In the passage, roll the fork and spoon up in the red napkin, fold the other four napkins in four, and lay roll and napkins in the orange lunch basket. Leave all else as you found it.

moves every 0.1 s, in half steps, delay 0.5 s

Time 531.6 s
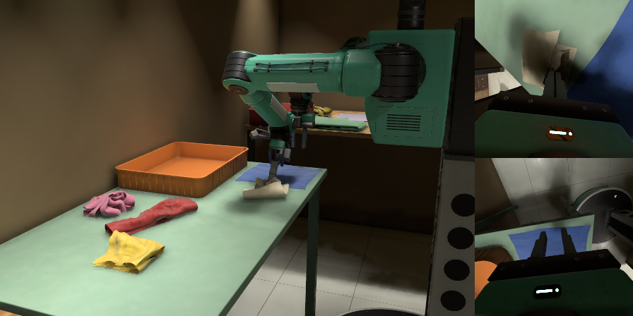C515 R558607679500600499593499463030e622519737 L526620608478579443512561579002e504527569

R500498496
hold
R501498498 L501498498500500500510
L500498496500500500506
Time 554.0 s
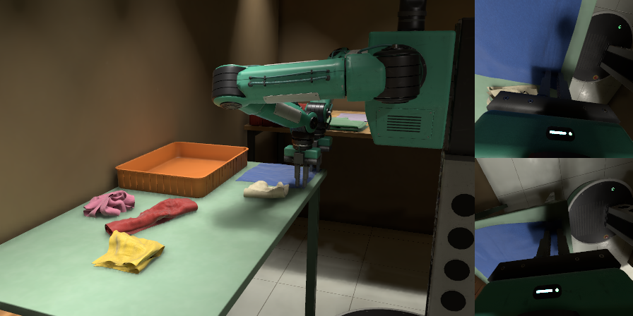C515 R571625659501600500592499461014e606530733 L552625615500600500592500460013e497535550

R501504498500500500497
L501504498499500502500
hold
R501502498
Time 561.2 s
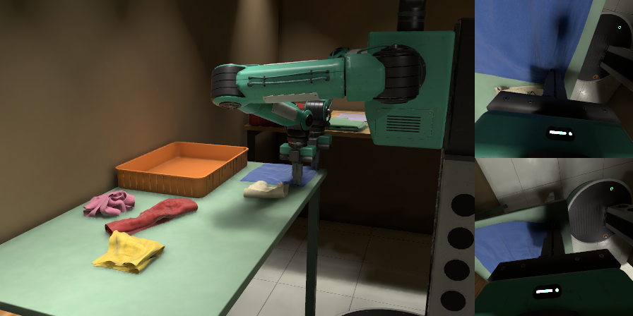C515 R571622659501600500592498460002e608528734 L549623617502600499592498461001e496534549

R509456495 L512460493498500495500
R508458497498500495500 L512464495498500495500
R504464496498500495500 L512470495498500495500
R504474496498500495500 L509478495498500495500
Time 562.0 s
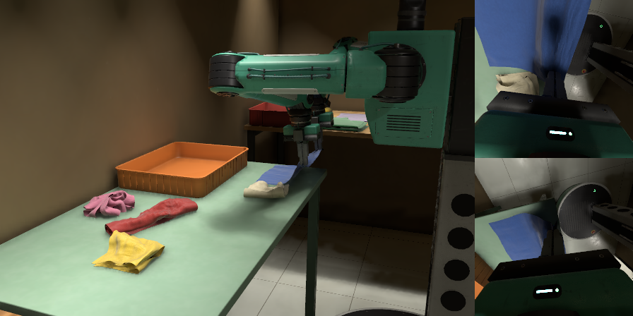C515 R573603658510599496591489460002e613518735 L554606615510599496591489461001e495526546

hold
hold
R499498497
R499500497
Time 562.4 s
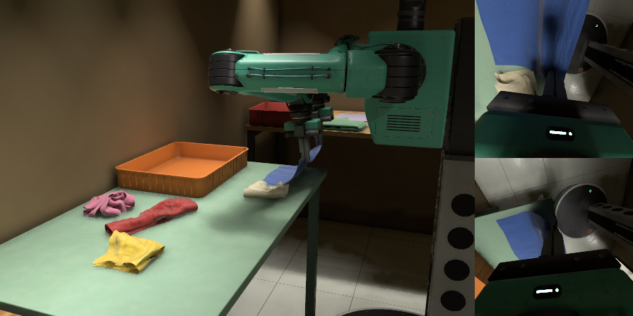C515 R574599658513599495591486460002e613517735 L556602615513599495591486461001e495525545

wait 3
R488500501498500495500 L488502501498500495500
R475504505496498489500 L477506506495500488500
R464506509495498484500 L467508508495498484500
R461508512494498481500e465498489 L465510507494498481500e496518485
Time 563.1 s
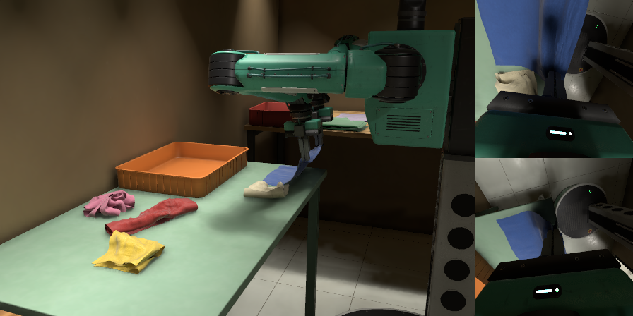C515 R574599657513599495591486460002e613517735 L556602615513599495591486461001e495525545

R459508511493498483500 L467510508494498481500
R462508510493498483500 L467510508493500483500
R463512511493498483500 L469512509494500486500
R466516510495500484500 L471514508494500486500
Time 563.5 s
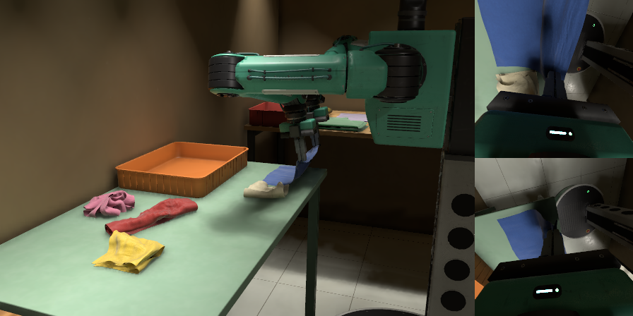C515 R570600659518598493590481462002e611517735 L552603616519598492590480462001e495527544

R467518508495500487500 L471516508495500487500
R467520508495500487500 L472518506495500487500
R469522509495500487500 L475518505495500487500
R469524509495500487500 L477520506495500487500
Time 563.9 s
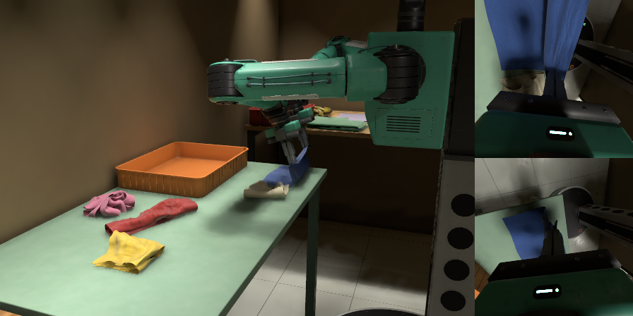C515 R561602662531594488587466464002e604517732 L544606618532594487587466464001e495531542

R472526506495500487500 L477522506495500487500
R474530507495500487500e461520481 L478524505494500486500
R474534507495500487500 L478526505494500486500
R475536505495500487500 L479526505495500487500
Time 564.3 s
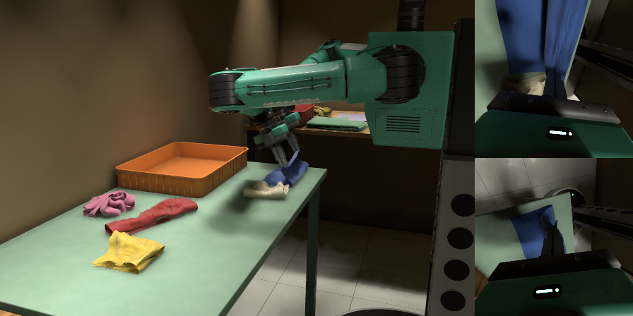C515 R555606664541590484583456466002e596521729 L539609620540590484583457466001e495537542

R479534505495500488500 L482526505495500487500
R485528504496500489500 L485520504496500489500
R491514500498500495500 L493512501498500495500
hold
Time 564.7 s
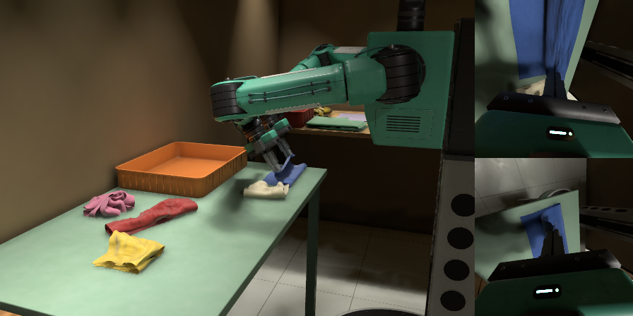C515 R548612666550585481578447468002e588525726 L534614622550585480578447468001e496543544

hold
R503498499
hold
hold
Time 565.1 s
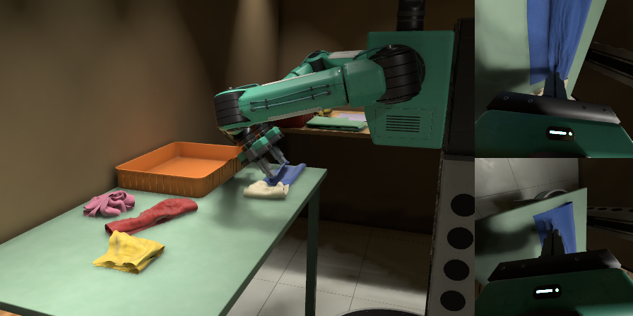C515 R543620668558578478572438470002e582532722 L529620624558578477572437470001e499549547

hold
hold
hold
R496502498499500497500 L496502500499500497500
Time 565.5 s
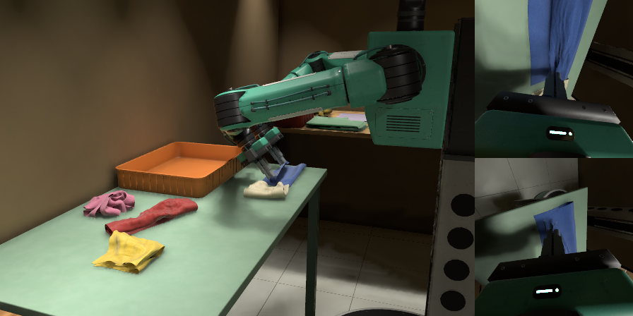C515 R543620668558578477572438470002e581532721 L529620624558578477572438470001e499550548

R494508499 L490506502
R493510501499500497500 L490508502499500497500e505502509
R493508501499500497500 L493506501499500497500
L496502500
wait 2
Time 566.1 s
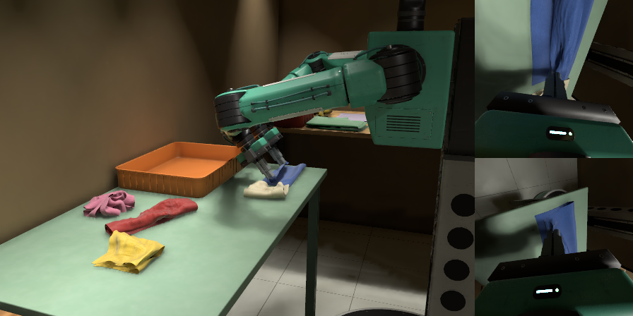C515 R542621668559577477571437470002e581532721 L528621624559577477571437470001e499550548

L502500496
hold
hold
hold
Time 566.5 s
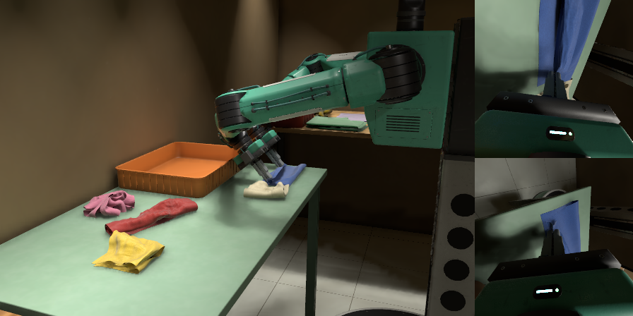C515 R541622669560576476571435471002e579534720 L526622625560576476570435471001e500550550

hold
hold
R504498497500500500506 L504498496500500500510
R506496496501500498512 L504498496500500500512
R506496496 L506496496
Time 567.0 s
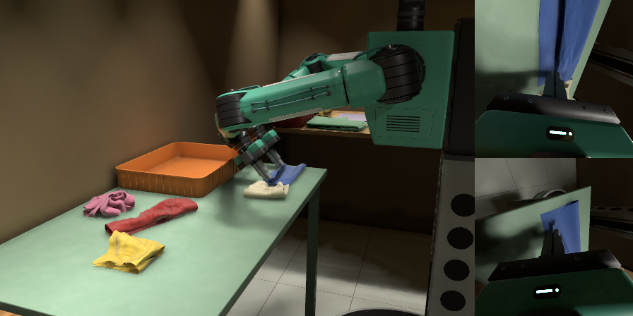C515 R541622669560577477571436471002e579534720 L526622625560576476570435471001e500551550

R506496496500500500504 L506496496500500500504
R506494496 L504494496
R504494496 L504494497
R498490499501500503500 L498490499502498501500
R491486500502500505500 L490486502503500504500
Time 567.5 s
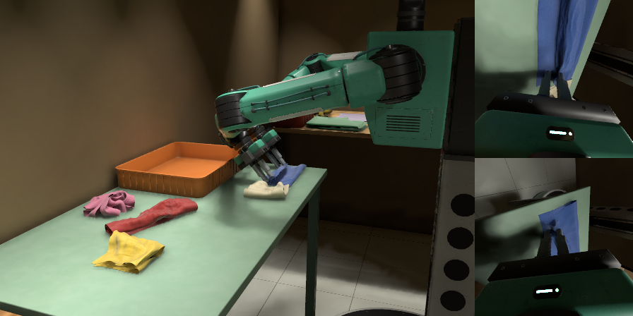C515 R541622669560576477570435470013e579534720 L527622624560576476570435471013e500551549

R485482504503500508500 L482482505505500509500
R481480506504500511500 L479480507505500512500
R484476505506500514500 L480478504506500514500
R490472502507500517500 L487474503507500517500
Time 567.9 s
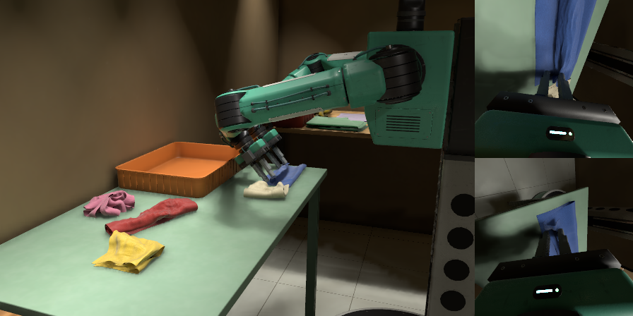C515 R542621668560576476570435471018e580534720 L528622624560576476570435471017e499550549

R497466501509500522500e520464514 L492466498509500522500e488456483
R503460504511500528508 L495460493510500529508
R504456504514500531500 L494456490513500533500
R505456507513500533500 L494456490513500533500
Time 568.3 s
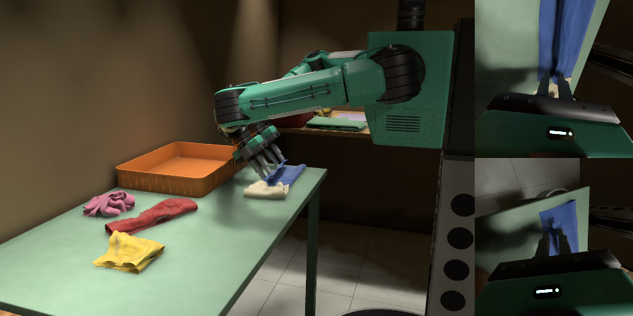C515 R539618669556580478574440469017e581531721 L524618625556580479574440469017e498547548

R504460506512500530500 L493460492512500530500
R504468504508500524500 L495468493508500524500
R502482501505500513500 L498480495505500513500
R501492498
